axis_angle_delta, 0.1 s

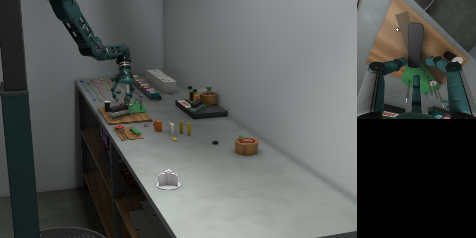R 403 275 894, -8 6 -100, -9 99 7, 47, tips 0 -32 152, 28 16 153, -27 16 153. Base. Camera -117 -2298 1526, 29 92 -27, 95 -30 0

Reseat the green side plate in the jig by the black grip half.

position: 0.3 -0.5 -0.7; rotation: 0.00 0.00 -1.00 3.0; gripper: 4.7; thumb: 0.0 0.0 0.0; index: 0.0 0.0 0.0; middle: 0.0 0.0 0.0
